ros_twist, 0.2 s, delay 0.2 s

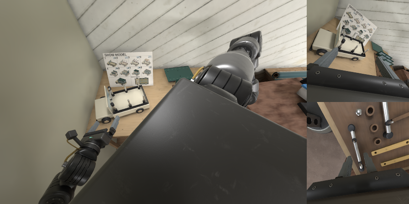R -90 -581 73, 0 0 -100, 55 -83 0, 34. L 386 -68 317, 52 -77 -38, -68 -64 36, 110. Base. Head -52 57. Camera 93 -55 789, 33 -42 -84, -79 -62 0

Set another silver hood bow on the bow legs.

right_twist: {linear: {x: -0.004, y: 0.003, z: -0.068}, angular: {x: 0.00, y: -0.01, z: -0.04}}
right_gripper: {position: 0.034}
left_twist: {linear: {x: 0.000, y: 0.000, z: 0.000}, angular: {x: 0.00, y: 0.00, z: 0.00}}
left_gripper: {position: 0.110}
cmd_vel: {linear: {x: 0.000, y: 0.000}, angular: {z: 0.00}}
head: {pan: 0.00, tilt: 0.00}
